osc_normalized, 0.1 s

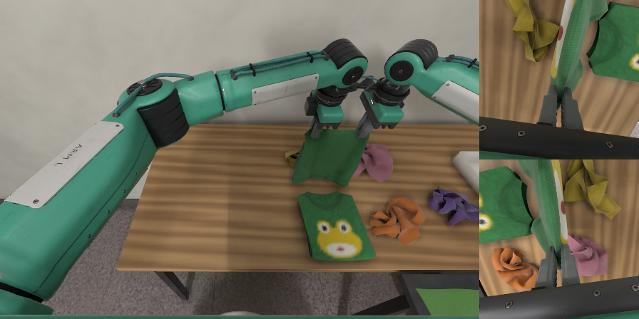R 605 -337 1008, 13 2 -99, 99 2 13, 7. L 606 -208 1008, 14 -1 -99, -99 -2 -14, 7. Base. Head 0 49. Camera 134 -3 1431, 66 0 -75, 0 -100 0

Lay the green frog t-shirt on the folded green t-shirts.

[-0.007, -0.001, -0.027, 0.000, 0.000, 0.000, 0.86, -0.007, -0.001, -0.027, 0.000, 0.000, 0.000, 0.92, 0.000, 0.000, 0.000, 0.000, 0.000]
